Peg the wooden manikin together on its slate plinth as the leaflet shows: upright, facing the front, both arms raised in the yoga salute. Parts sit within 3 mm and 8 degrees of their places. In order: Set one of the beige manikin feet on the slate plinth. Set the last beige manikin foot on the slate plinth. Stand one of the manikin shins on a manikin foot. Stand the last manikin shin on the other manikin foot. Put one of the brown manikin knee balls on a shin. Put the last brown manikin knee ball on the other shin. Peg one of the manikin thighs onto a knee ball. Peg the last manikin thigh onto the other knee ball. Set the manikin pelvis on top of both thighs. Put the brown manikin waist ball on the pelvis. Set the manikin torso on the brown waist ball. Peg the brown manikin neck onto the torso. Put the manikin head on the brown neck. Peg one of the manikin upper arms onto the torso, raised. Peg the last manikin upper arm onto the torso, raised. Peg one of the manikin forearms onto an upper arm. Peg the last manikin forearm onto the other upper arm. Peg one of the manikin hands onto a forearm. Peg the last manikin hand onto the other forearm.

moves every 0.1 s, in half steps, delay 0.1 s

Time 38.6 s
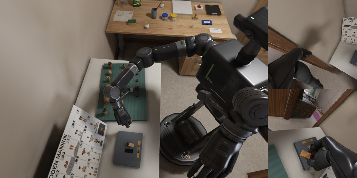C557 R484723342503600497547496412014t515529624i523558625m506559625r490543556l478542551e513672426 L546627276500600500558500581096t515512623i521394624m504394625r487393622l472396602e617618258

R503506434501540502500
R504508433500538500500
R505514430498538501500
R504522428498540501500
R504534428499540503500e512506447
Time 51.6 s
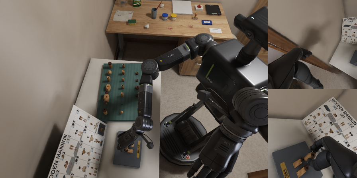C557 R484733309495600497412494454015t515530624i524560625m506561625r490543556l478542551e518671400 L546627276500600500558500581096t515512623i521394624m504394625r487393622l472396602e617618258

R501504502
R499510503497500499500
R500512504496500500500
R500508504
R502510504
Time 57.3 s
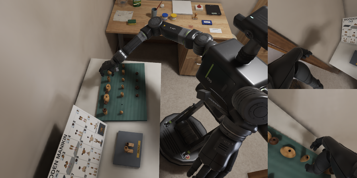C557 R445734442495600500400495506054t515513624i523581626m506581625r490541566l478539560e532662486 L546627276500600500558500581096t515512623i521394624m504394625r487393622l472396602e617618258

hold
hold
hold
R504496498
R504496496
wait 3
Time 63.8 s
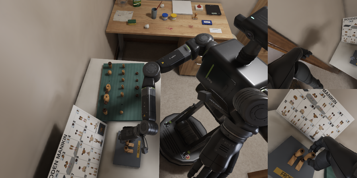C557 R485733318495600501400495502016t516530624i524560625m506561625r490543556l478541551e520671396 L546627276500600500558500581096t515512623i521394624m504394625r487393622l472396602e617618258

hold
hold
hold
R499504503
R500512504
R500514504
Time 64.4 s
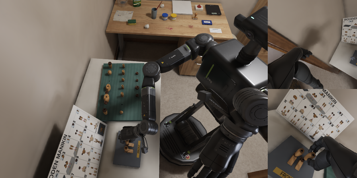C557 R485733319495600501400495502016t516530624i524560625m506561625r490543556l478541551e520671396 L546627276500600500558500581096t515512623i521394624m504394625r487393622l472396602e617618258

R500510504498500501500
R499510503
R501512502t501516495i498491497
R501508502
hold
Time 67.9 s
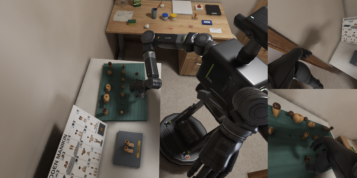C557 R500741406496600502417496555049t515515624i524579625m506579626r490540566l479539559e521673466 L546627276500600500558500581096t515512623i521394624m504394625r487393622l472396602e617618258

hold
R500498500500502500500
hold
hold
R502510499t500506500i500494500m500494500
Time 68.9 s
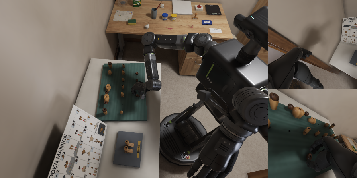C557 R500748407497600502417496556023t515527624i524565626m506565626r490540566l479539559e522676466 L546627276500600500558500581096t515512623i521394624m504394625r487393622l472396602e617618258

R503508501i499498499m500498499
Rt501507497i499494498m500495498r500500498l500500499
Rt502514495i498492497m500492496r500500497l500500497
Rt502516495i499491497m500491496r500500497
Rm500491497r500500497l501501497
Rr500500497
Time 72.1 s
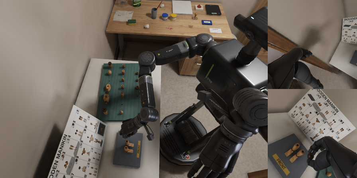C557 R487725322497600500403497475017t515530624i524561626m506562625r490543556l478542551e514666408 L546627276500600500558500581096t515512623i521394624m504394625r487393622l472396602e617618258

R486514449496490502500
R490514476
R495508494498498501500
Rt500510497i499495498m500494497
hold
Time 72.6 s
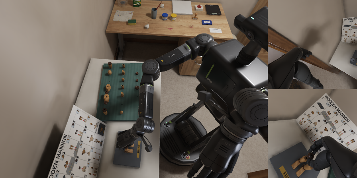C557 R483727309496600499406496467017t515530624i524561626m506562625r490543556l478542551e519668397 L546627276500600500558500581096t515512623i521394624m504394625r487393622l472396602e617618258

Rm500494498
Rt500511497
R502504504
R503510505
R501512506
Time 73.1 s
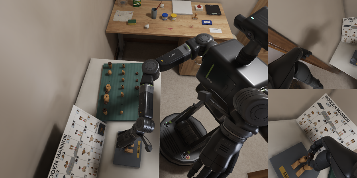C557 R483728309496600499406496467018t515529624i524561625m507562625r490543556l478542551e519668397 L546627276500600500558500581096t515512623i521394624m504394625r487393622l472396602e617618258

R500508504
R499508503
R501510502
R502508504
hold
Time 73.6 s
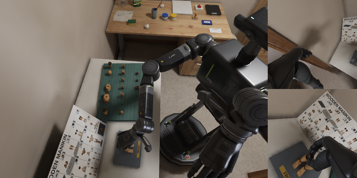C557 R483731310496600499406496467018t515529624i524561625m507562625r490543556l478542551e519670397 L546627276500600500558500581096t515512623i521394624m504394625r487393622l472396602e617618258

hold
hold
R501504502t500506499i500498500m500497499
R501508502t500501500i500499500m500499500
R502508504t500499500i500501500m500501500
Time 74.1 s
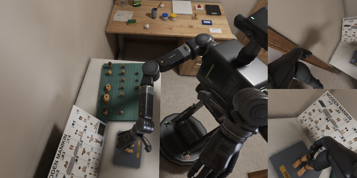C557 R483732310496600499406496467018t515529624i524561625m507562625r490543556l478542551e519670397 L546627276500600500558500581096t515512623i521394624m504394625r487393622l472396602e617618258

R502504504t500499500i500502500m500502500
R502500504t500498500i500503500m500503500
R501494502t500497500i500503500m500503500
R500472504t500492500i500509500m500509500r500499504l500499503e495482498
R501454511t500487500i500514500m500514500e488470508
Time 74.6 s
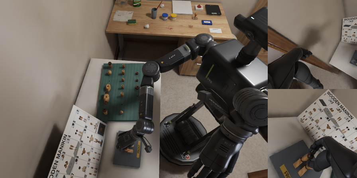C557 R483733310496600499406496467025t514526624i524565626m507565626r490543556l478542551e520671397 L546627276500600500558500581096t515512623i521394624m504394625r487393622l472396602e617618258

R503448537500504500500t501491500r500498507l501498506
R506458569500508500500r500500504l500499503
R504478597500514500500r500501503l500500503
R505498612500518500500r500500502l500500502
R507514617502524499500e482504589
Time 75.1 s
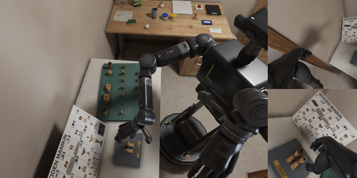C557 R484724321496600499404495471050t515514624i524578626m507579626r490542563l478540557e514666409 L546627276500600500558500581096t515512623i521394624m504394625r487393622l472396602e617618258

R509520616502526499500e489504584
R509522616502530499500r500499501l501500501e494508581
R512524617500532500500e498512581
R514524616500532500500r500499501e503512581
R515520618502534499500r500500501l500499501e506510575
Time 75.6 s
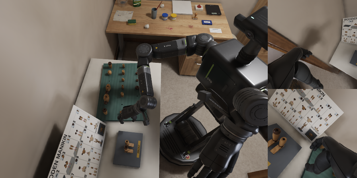C557 R486729350495600500400495495050t515514624i524579626m507579626r490540565l479540559e512668431 L546627276500600500558500581096t515512623i521394624m504394625r487393622l472396602e617618258

R516518617501536497500e511510575
R518520616501536497500e514510576
R517518614500536500500e517508574
R518518616502538499500e521508572
R517514614500538500500e525504572
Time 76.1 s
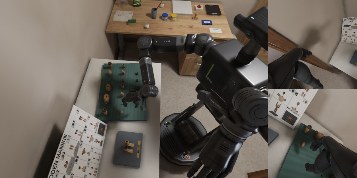C557 R490734380496600501403496525050t515514624i524579626m507579626r490540566l478539560e514670451 L546627276500600500558500581096t515512623i521394624m504394625r487393622l472396602e617618258

R517516614502536499500e528502573
R517512614502534499500e531494574
R518512616502534499500
R516508617500534500500
R515506615500532500500
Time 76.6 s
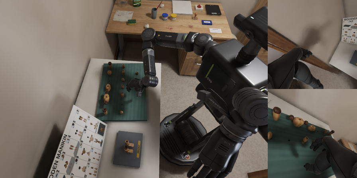C557 R494738409497600502416496554050t515514624i524579626m507579626r490540566l478539560e522670470 L546627276500600500558500581096t515512623i521394624m504394625r487393622l472396602e617618258

R515504614500530500500
R516504613500528500500
R515502615502526499500
R515502614502524499500
R513506606500520500500
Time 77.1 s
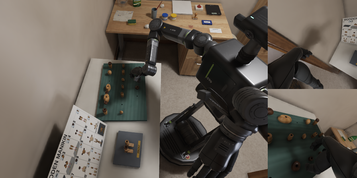C557 R498739438498600503433496574050t515514624i524579626m507579626r490540566l478539560e536665489 L546627276500600500558500581096t515512623i521394624m504394625r487393622l472396602e617618258

R512510595501514502500
R508514570
R505514542
R503510519
hold
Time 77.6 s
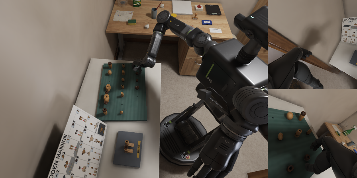C557 R500742459497600503441496580050t515514624i524579626m507579626r490540566l478539560e548659499 L546627277500600500558500581096t515512623i521394624m504394625r487393622l472396602e617618258

hold
hold
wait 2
R501498497
R502498495
hold
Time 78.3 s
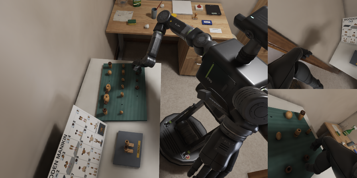C557 R500743460497600504440496580050t515514624i524579626m507579626r490540566l478539560e548659500 L546627276500600500558500581096t515512623i521394624m504394625r487393622l472396602e617618258

R501498497
hold
hold
R502510499499502498500t500506500i500494500m500494500
R502522499t500511500i500488500m500488500
R502528499t500512500i500487500m500487500
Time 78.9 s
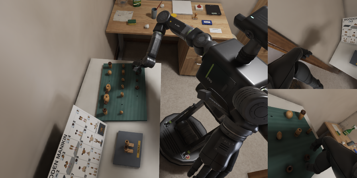C557 R500745459498600503441496581043t515517624i524575626m507576626r490540566l478539560e548660499 L546627276500600500558500581096t515512623i521394624m504394625r487393622l472396602e617618258

R500528500t500510500i500487500m500487500
R499522498t500510500i500493500m500494500
R500516500t500505500
Rt500503499i499497499m499497499r500500499l501500499
Rt501509497i498494498m499493497r500500497l501500497
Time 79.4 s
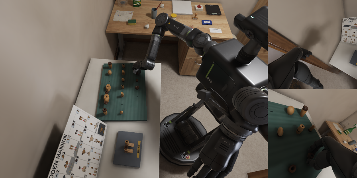C557 R500750459498600503441496581019t515529625i524562626m507564626r490540566l478539560e546662498 L546627276500600500558500581096t515512623i521394624m504394625r487393622l472396602e617618258

Rt501515495i498491497m499490496
Rr500500497l501500497
R502502499t501516495i499490497m500490496r500500497l501501497
hold
Rr500500497l500500498
Rl500500498
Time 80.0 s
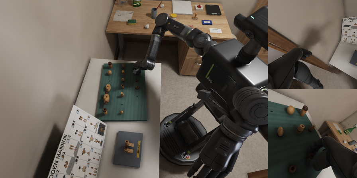C557 R500750459498600503441496581017t515529624i525560625m506561625r490540561l479540555e546662498 L546627276500600500558500581096t515512623i521394624m504394625r487393622l472396602e617618258

Ri498492497r500501497l500500498
hold
Rr500501498l500501498
R502494499
R502478499
R502460490500498500500r499501499l500501499
R500444478500496500500
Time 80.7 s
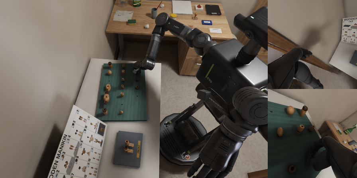C557 R500749459498600503441496581017t515529624i524560625m506561625r490541557l478541551e546662498 L546627276500600500558500581096t515512623i521394624m504394625r487393622l472396602e617618258

R496446453500490500500e487494491
R492458421500484500500e463508471
R488472396500478500500e444516454
R487482386500474500500
R487488386500470500500
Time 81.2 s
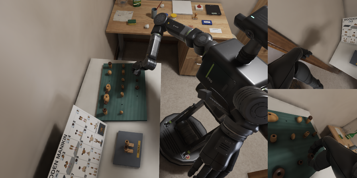C557 R499738445498600502433497574017t515529624i524560625m506561625r490542556l478541551e540662494 L546627277500600500558500581096t515512623i521394624m504394625r487393622l472396602e617618258

R490492386500466500500
R490492386500464500500
R491492388500462500500
R489490389498462501500e456508435
R488488392498462501500
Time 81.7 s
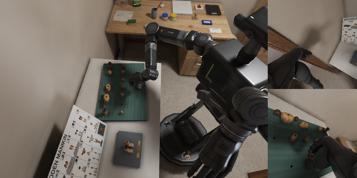C557 R495736416498600502414497551017t515529624i524560625m506561625r490542556l478541551e527668478 L546627276500600500558500581096t515512623i521394624m504394625r487393622l472396602e617618258

R490486391498462501500
R491488393500462500500
R491486393500462500500
R490484391498462501500e472494431
R490482391498462501500
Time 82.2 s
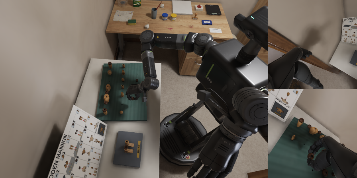C557 R492734388497600501402497520017t515529624i524560625m506561625r490542556l478541551e518670460 L546627276500600500558500581096t515512623i521394624m504394625r487393622l472396602e617618258

R490482391498464501500
R489482389498466501500
R489482389498468501500e486494422
R489482389500472500500e488490414
R489482389498474501500e493490414
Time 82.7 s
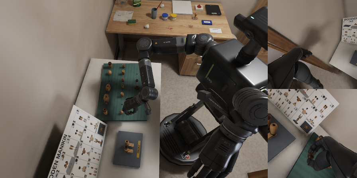C557 R489730360497600500401497489017t515529624i524560625m506561625r490542556l478541551e512668441 L546627276500600500558500581096t515512623i521394624m504394625r487393622l472396602e617618258

R491484388498480501500
R489482389499488503500
R489486394
R490490404
R493498423e520498423
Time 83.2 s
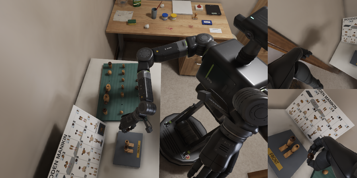C557 R486726331497600500403497474017t515529624i524560625m506561625r490542556l478541551e513667417 L546627276500600500558500581096t515512623i521394624m504394625r487393622l472396602e617618258

R496506448
R498506474
R499504494
hold
hold
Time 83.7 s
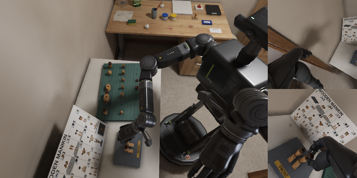C557 R485727318496600500403496475017t515529624i524560625m506561625r490542556l478541551e516668404 L546627276500600500558500581096t515512623i521394624m504394625r487393622l472396602e617618258

hold
R501498502
hold
R501502502
R500508504499500498500t500517495m500492497r500501500
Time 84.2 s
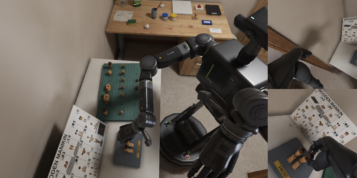C557 R484727318496600499403496475017t515529624i524560625m506561625r490542556l478541551e516668404 L546627276500600500558500581096t515512623i521394624m504394625r487393622l472396602e617618258

R500510504
R500508504
R502508504
R502512504
R501510502
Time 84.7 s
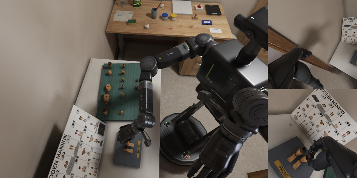C557 R484730318497600499403497475017t514529624i524560625m507562626r490543556l478541551e516669404 L546627276500600500558500581096t515512623i521394624m504394625r487393622l472396602e617618258

hold
hold
hold
hold
R500498504
R501498506
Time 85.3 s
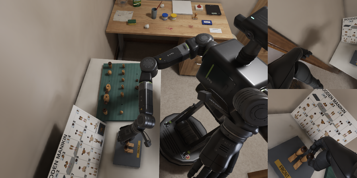C557 R484731318497600499403497475017t514529624i524560625m507562626r490543556l478541551e517670404 L546627276500600500558500581096t515512623i521394624m504394625r487393622l472396602e617618258

R502498508
R501496506t502517495m499491496
hold
hold
hold
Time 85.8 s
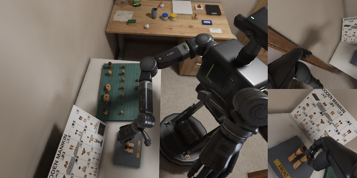C557 R484731319497600499403497475017t515529624i524560625m506562625r490543556l478541551e516670405 L546627276500600500558500581096t515512623i521394624m504394625r487393622l472396602e617618258

R501504502t501510497i499495499m500494498
R501508502t500502500i500499500m500499500
R502510504t500499500i500501500m500501500
Rt500499500i500501500m500502500
Rt500499500i500502500m500502500
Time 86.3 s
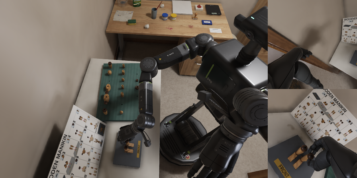C557 R484733319497600499403497475020t515527624i525561626m506563626r490543556l478541551e517671404 L546627276500600500558500581096t515512623i521394624m504394625r487393622l472396602e617618258

R501494502t500498500i500503500m500502500
R500476504t500493500i500510500m500508500r500499502l500499502
R497458508t500488500i499514500m500513500r500499504l500499503
R483454529500502500500t500485500i499517500m500516500r500497505l501498506
R467462550500504500500t500488500i499513500m500512499r500499506l501500504e483476542
